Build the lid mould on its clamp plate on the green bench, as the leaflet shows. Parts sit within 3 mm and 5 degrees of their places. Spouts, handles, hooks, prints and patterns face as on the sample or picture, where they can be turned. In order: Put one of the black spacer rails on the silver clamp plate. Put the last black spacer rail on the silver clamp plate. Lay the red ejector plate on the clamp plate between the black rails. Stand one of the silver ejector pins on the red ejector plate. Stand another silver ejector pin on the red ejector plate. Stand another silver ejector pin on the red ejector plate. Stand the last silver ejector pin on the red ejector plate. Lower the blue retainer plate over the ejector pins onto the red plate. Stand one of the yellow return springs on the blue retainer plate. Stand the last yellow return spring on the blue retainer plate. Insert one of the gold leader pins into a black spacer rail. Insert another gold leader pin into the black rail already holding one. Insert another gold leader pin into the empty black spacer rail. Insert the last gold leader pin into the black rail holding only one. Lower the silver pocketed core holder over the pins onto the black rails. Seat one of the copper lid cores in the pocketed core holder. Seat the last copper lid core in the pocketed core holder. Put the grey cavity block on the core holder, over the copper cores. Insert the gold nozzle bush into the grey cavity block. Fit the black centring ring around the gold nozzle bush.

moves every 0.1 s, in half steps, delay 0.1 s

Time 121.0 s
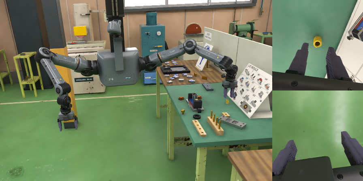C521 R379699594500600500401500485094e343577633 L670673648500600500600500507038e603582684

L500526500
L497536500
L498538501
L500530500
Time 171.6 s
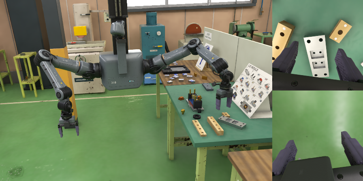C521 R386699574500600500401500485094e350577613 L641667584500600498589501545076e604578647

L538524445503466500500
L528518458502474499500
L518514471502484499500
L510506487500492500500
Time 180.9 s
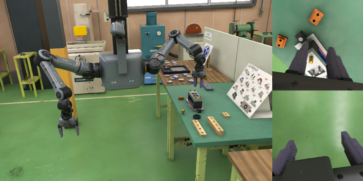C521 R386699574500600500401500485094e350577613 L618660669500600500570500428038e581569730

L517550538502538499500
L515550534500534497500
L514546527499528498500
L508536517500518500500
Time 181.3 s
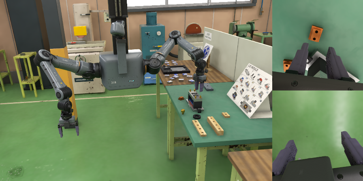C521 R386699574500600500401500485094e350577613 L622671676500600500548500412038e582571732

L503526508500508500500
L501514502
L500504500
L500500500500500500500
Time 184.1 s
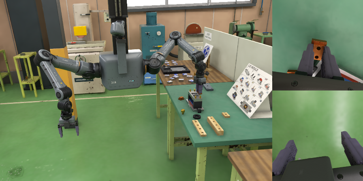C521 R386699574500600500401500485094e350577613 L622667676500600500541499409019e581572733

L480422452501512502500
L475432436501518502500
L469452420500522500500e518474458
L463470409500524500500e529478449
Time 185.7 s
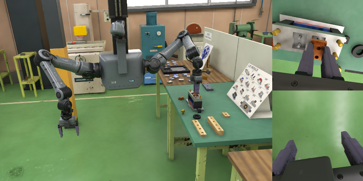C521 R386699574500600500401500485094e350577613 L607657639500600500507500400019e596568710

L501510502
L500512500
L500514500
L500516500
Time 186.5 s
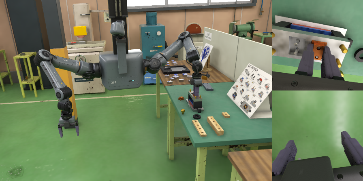C521 R387699574500600500401500485094e350577613 L607663639501600499507499400020e598570710

L494526502
hold
hold
L498512501
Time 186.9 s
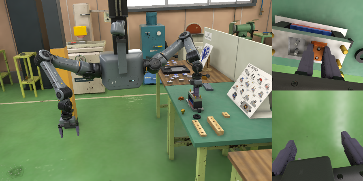C521 R387699574500600500401500485094e350577613 L607664639500600500507500400019e599571709

L500502500500500500510
L500500500
hold
hold
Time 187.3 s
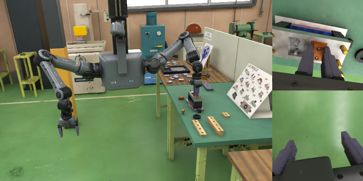C521 R386699574500600500401500485094e350577613 L607664639500600500507500400023e598571709

hold
hold
L500498500
L500492500500502500500
L498484501500504500500
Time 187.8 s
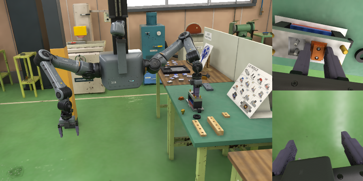C521 R386699574500600500401500485094e350577613 L607663639500600500506500400029e598570709

L497480502500510500500
L494478502500516500500
L490478503500524500500
L488482504500532500521
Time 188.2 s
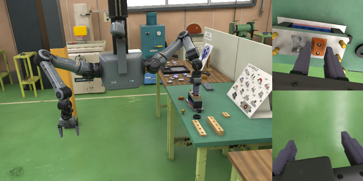C521 R386699574500600500401500485094e350577613 L606659639500600500497500400029e596568711

L488486507500536500500
L488490507500538500500
L487492506500538500500
L487494506500536500500
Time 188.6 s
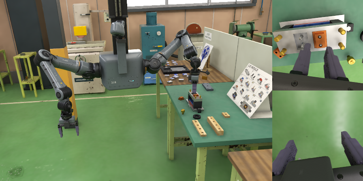C521 R386699574500600500401500485094e350577613 L603656641500600500469500405039e593566713

L487496506498536501500
L487498506498538501500
L487500506500538500500
L487500506502536499500
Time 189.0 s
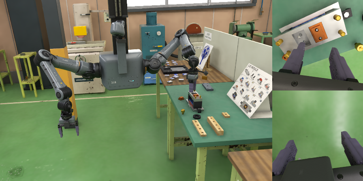C521 R386699574500600500401500485094e350577613 L600655642500600499444499417050e592565715

L487500506500536500500
L487500506500536500500
L488500507500532500500
L489500506501528502500
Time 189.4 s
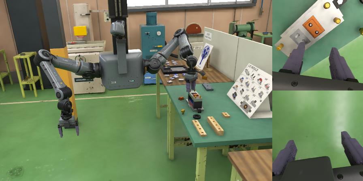C521 R386699574500600500401500485094e350577613 L597655644500600500422500438050e590565716

L492500503501520502500
L496500501500512500500
hold
hold
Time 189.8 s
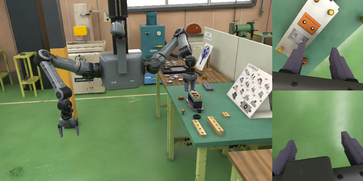C521 R386699574500600500401500485094e350577613 L596655644500600500415500447050e590564716

B499500500
B491499500
B477497500
B462496500
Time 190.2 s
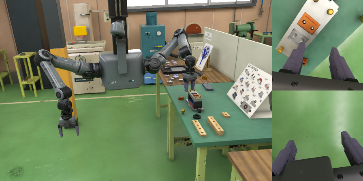C521 R386699575500600500401500485094e349577618 L595655645500600500416500447050e589564720

B451495500
B446495500
B449495500
B458495500
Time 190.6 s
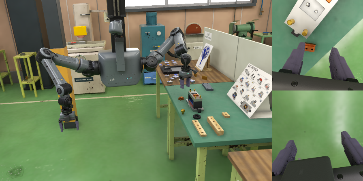C521 R380699601500600500401500485094e343577639 L589655671500600500416500446050e583564742

L501500494 B472497500
B488499500
hold
hold
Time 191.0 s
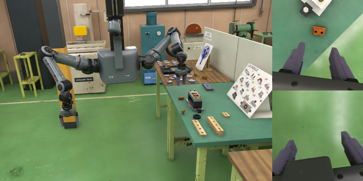C521 R378699609500600500401500485094e341577647 L587655679500600500416500446050e581565750

hold
hold
hold
hold
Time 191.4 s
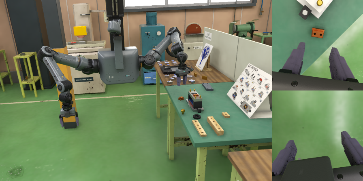C521 R378699607500600500401500485094e341577646 L587655677500600500416500446050e582565749

hold
hold
hold
L500514500
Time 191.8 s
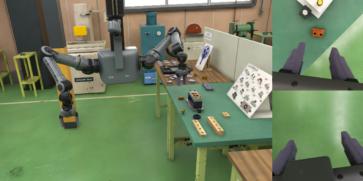C521 R378699607500600500401500485094e341577646 L587655677500600500416500446050e581565749

L500532500
L500552500
L499568498500498500500
L499576498
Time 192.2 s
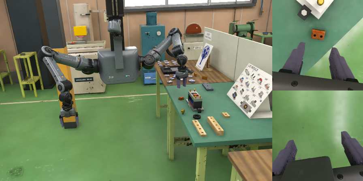C521 R378699607500600500401500485094e341577646 L587666677500600500416500446050e586568746

L500578500
L500568500
L502554499
L502536499
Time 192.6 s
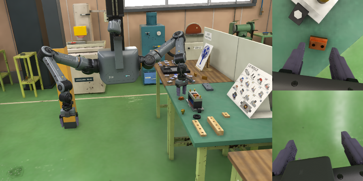C521 R378699607500600500401500485094e341577646 L587680677500600500416500446050e593575741

L499518498
L500506500
hold
L500500500
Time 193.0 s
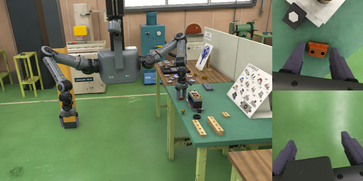C521 R378699607500600500401500485094e341577646 L587684677500600500416500446050e594576740

L500500500500498500460
L500500500500498500460
L500500500500500500460
L500500500500502500460
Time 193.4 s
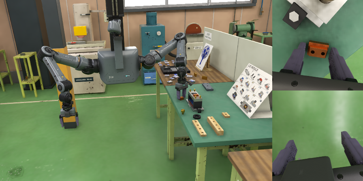C521 R378699607500600500401500485094e341577646 L587684677500600500416500445033e594576740

L500500500500500500466
hold
L500496500
L500482500
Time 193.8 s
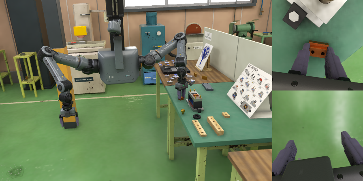C521 R378699607500600500401500485094e341577646 L587683677500600500416500445033e594576740

L500462500
L500440500
L502424499500502500500
L508416488500506500500
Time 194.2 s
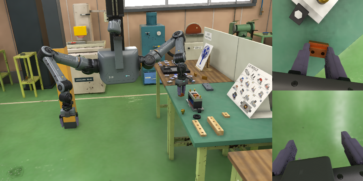C521 R378699607500600500401500485094e341577646 L587669677500600500416500446033e589570744

L517416476500512500500
L530422458500522500500
L542432441500532500500
L546454433500536500500
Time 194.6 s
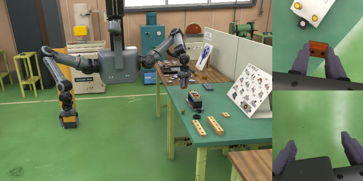C521 R378699607500600500401500485094e341577646 L593654668500600500408500460033e587565740

L545478431500536500500
L545500434500536500500
L543514438500534500500
L534524453499526498500
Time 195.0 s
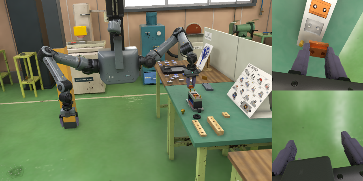C521 R378699607500600500401500485094e341577646 L604653652499600501401499488033e591564725

L522526470499516498500
L510516487
L503504495500502500500
hold
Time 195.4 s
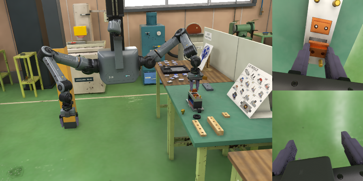C521 R378699607500600500401500485094e341577646 L606657650500600500400500493033e593565720

hold
L501504502499500498500
L501510502
L500510500
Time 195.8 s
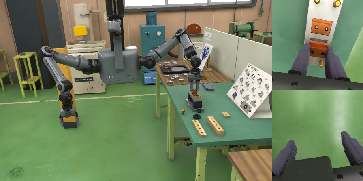C521 R378699607500600500401500485094e341577646 L606658650500600500400500494033e594565720

L500510500
L500514500
L500518500
L498522501
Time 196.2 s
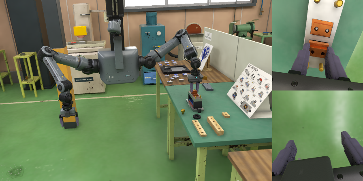C521 R378699607500600500401500485094e341577646 L606661650500600500400500494033e595567720

L498524501
L497526502
L495528504
L495526504
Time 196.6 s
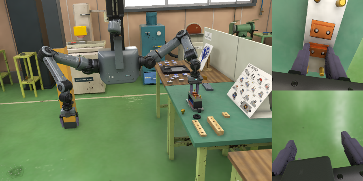C521 R378699607500600500401500485094e341577646 L606663650501600500400501494033e596568720

hold
hold
L497510502
L500502500500500500510
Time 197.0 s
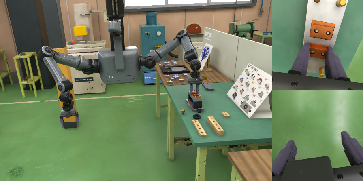C521 R378699607500600500401500485094e341577646 L606664650500600500400500494033e596568719

L500500500
hold
hold
hold
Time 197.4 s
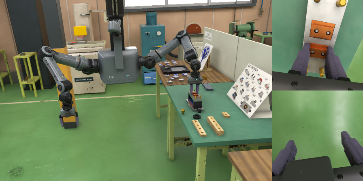C521 R378699607500600500401500485094e341577646 L606664650500600500400500494043e596568719

hold
L500496500
L501484502
L504470505
